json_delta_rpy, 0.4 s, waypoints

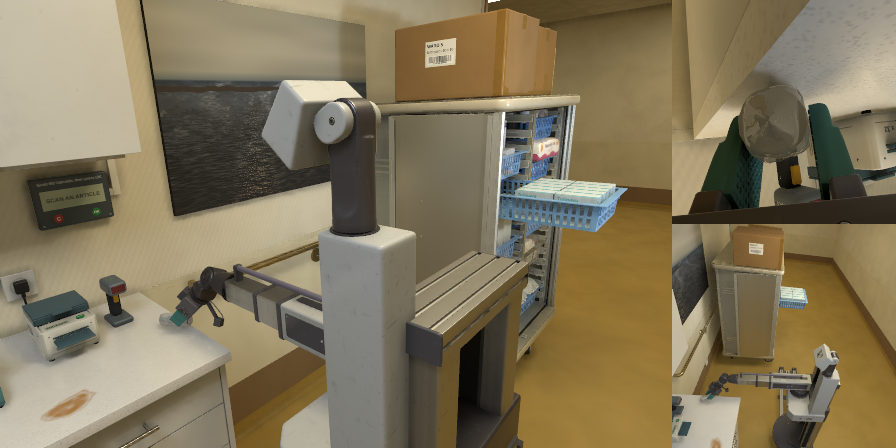R 761 82 37, 59 40 -70, -56 83 0, 33. Base. Camera -398 577 641, 66 -70 -27, -73 -68 -4

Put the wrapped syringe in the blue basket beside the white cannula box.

{"arm": {"position": {"x": -0.5, "y": -0.1, "z": 70.6}, "grip": 0.34}}
